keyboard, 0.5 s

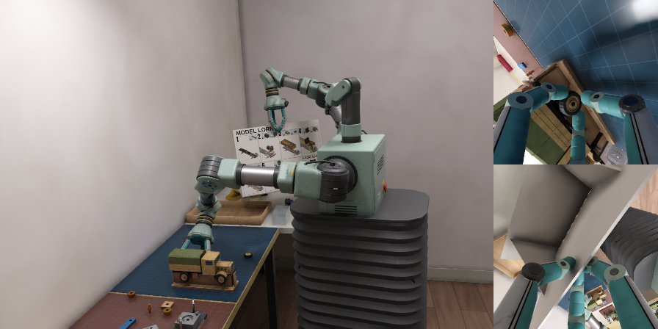R 117 310 1994, 8 97 -25, 28 -26 -93, 0, tips 0 -8 146, 5 5 146, -5 5 146. L -230 666 1389, -21 65 -73, 18 76 63, 25, tips 0 16 143, 22 -7 145, -22 -7 145. Base. Camera 704, -2 23 97, 100 8 0

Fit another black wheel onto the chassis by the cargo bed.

R> z27 L> a1 r3 s5 i1 q1 l1 x15
